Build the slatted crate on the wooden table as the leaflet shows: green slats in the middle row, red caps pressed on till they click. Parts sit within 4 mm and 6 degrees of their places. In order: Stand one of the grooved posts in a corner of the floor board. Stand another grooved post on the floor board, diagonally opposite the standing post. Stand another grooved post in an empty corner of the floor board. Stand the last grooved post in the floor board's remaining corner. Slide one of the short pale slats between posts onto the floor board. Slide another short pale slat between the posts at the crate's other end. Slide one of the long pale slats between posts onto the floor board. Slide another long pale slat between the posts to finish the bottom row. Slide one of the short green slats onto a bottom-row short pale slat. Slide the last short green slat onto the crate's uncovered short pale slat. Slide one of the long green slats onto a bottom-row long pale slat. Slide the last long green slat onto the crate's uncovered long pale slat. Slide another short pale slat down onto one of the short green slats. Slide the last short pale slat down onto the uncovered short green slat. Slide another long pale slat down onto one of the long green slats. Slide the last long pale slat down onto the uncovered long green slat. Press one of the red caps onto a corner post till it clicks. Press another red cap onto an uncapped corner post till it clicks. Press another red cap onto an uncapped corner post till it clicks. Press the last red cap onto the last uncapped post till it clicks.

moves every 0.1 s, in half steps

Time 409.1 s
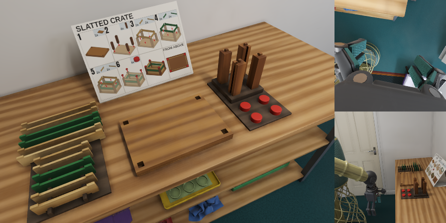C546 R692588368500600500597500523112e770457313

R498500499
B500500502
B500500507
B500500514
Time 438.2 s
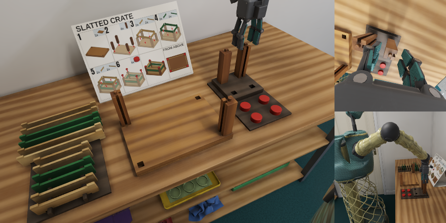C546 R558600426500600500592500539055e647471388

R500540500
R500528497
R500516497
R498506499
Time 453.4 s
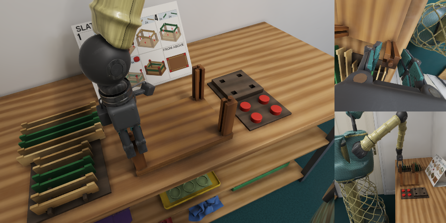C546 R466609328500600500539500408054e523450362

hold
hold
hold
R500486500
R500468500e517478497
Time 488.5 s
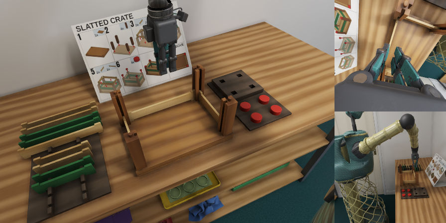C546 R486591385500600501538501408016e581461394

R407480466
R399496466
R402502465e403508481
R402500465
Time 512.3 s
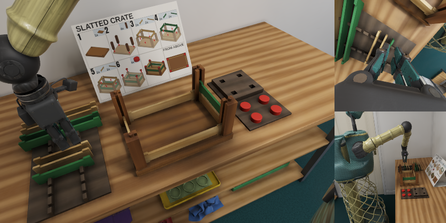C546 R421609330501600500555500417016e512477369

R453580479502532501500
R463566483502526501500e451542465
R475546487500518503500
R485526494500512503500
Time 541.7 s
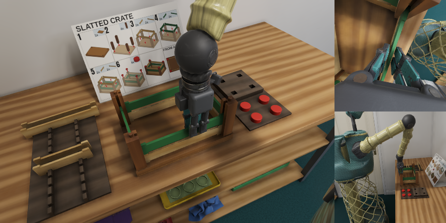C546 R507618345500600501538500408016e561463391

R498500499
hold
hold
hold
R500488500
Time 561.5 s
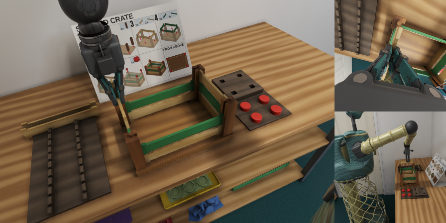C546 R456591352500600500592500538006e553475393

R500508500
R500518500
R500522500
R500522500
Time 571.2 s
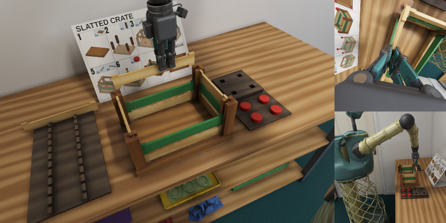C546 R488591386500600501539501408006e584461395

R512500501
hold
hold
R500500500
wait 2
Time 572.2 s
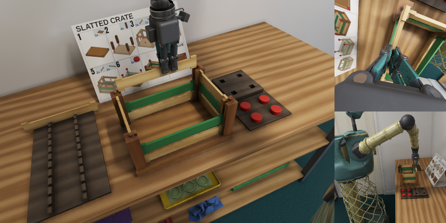C546 R489594387501600501539500408006e584462395

R501520498
R501516498
R498508499
hold
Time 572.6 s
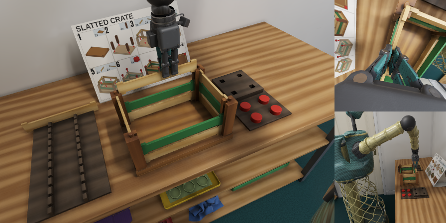C546 R489597387500600501539500408006e583464396

hold
hold
R500508500
R500520500
R500532500
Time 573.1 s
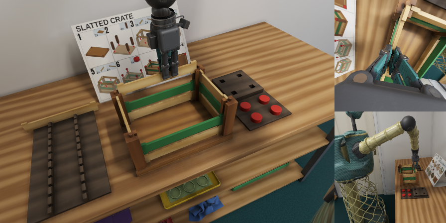C546 R489599387501600501539500408006e582465396

R500538500
R500532497
R500520497
R500508500
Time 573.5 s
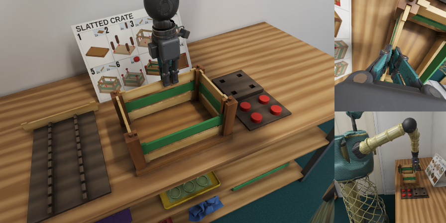C546 R489606386501600501539500408006e579469397

R500502500500500500510
hold
hold
hold
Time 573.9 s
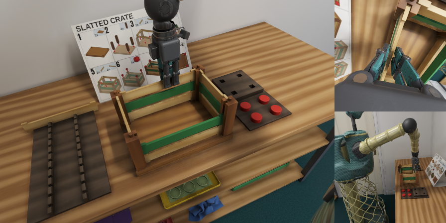C546 R489607386501600501539500408016e579469398

hold
hold
R500488500
R500472500
R501446498
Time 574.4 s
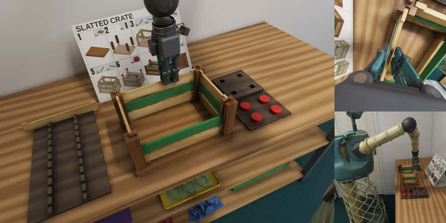C546 R490602387501600501539500408016e580468397

R494428498
R465432497
R433450497
R408474499
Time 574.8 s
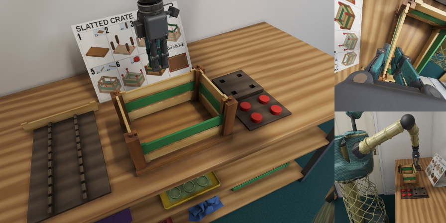C546 R480589386500600501539501408016e579462394

R396492498
R396500498
R399502497
R397502496e412520482
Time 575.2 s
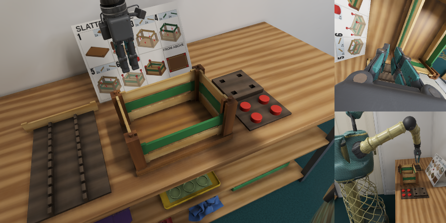C546 R457589386501600500538500408016e560466392

R395502497
R396502498
R398502499
R398504499
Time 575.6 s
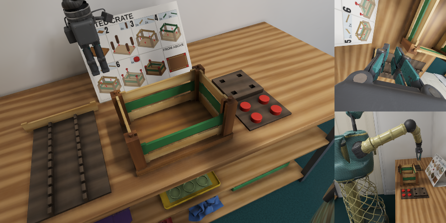C546 R434589385501600500539500408016e541473387

R399508497
R405526496
R413550498
R427570500
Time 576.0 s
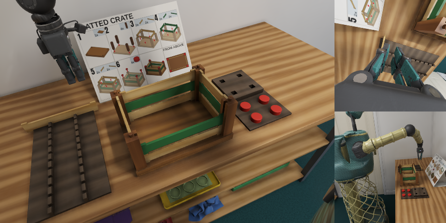C546 R413597384501600500539500408016e523485381

R436582501
R443586501e439574469
R446584501
R451572500
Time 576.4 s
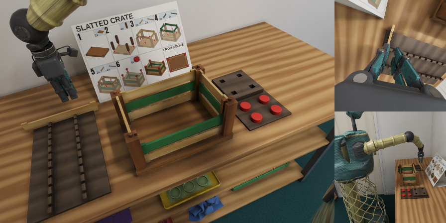C546 R401615384501600500539500408016e509502374

R463558501
R477540501
R487524501
R493510500
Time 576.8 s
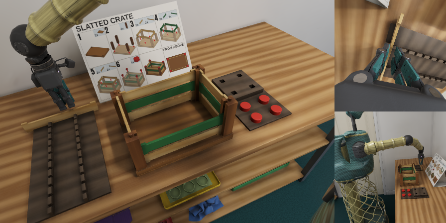C546 R396623384501600501539500408016e503513370

hold
hold
hold
hold
hold
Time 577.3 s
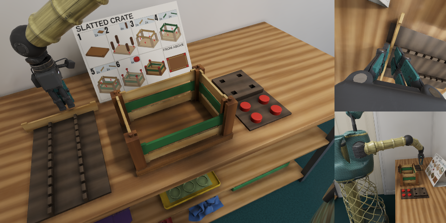C546 R395623384500600501539501408016e503513370

R500510500
R500522500
R500536500
R500542500
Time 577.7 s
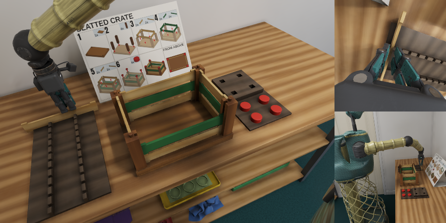C546 R395627384501600501539501408016e502516369

R501536498
R500522500
hold
hold
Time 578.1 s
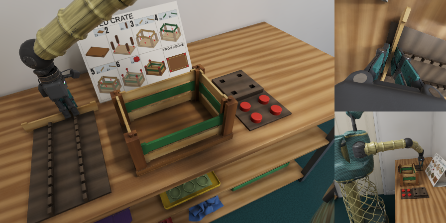C546 R396633384501600501539501408016e502521368

R500500500500500500484
hold
hold
hold
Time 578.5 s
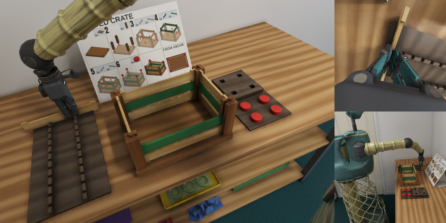C546 R396633384501600501539501408006e502521368

hold
hold
R500486497
R500468497
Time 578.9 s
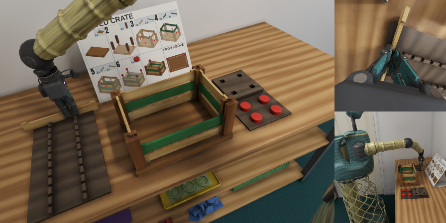C546 R395632384501600501539501408006e502520368

R500442500
R502420501
R503402500e513430509
R507396497e517422507
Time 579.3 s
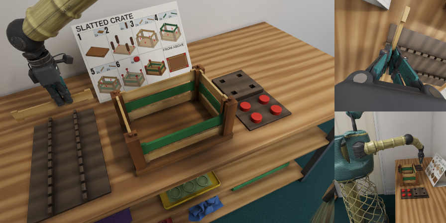C546 R396616384500600501539501408006e505508371

R513394495
R524396490
R548412485
R569432475
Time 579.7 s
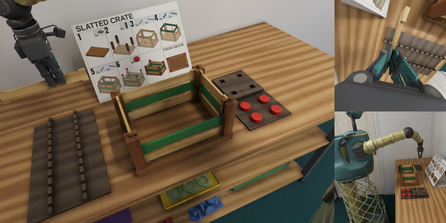C546 R402594382500600502539501408006e513489374

R586462468
R599488464e571436528
R603502462
R603502462
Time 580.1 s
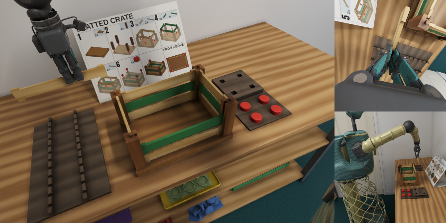C546 R422589375500600502539502408006e528474381

R603502462
R603502465
R603502465
R603504462e560458508
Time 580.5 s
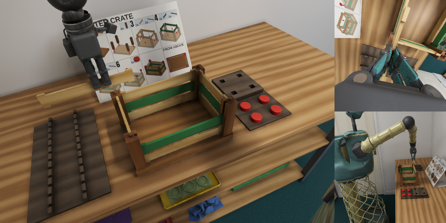C546 R445589367500600501539501408006e543465385

R603504462
R603502462
R603502462
R601504464
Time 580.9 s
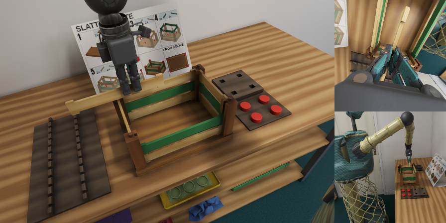C546 R467590359500600501539501408006e557456386

R601504464
R601502464
R601502464
R599502464
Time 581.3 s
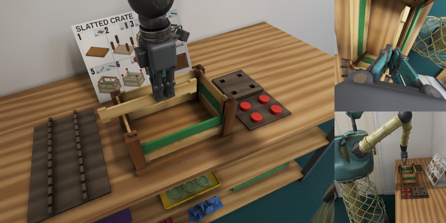C546 R490590351500600501539501408006e570450386

R585502470e542474493
R570502474e532480493
R547502482e524490497
R527502490e513496499
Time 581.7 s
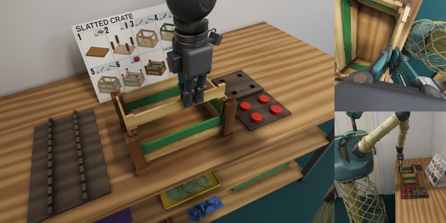C546 R505591345500600501539501408006e578445385

R512500496e506498499
Re503500500
hold
hold
hold
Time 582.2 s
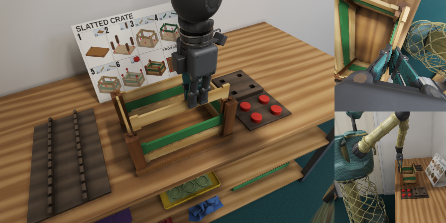C546 R507591345501600501538500408006e579445385

R500508500
R500516500
R498522499
R498522499
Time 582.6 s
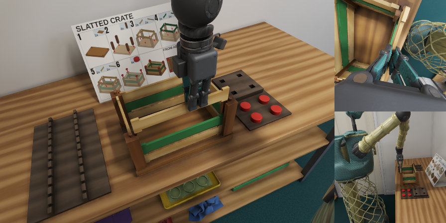C546 R507594345501600500538500408006e577447385

R500520500
R501514498
R501508498
R500502500502500501500
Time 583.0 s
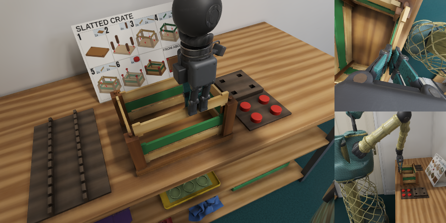C546 R507597345501600500539500408006e574449386

hold
hold
R498508499
R498520499
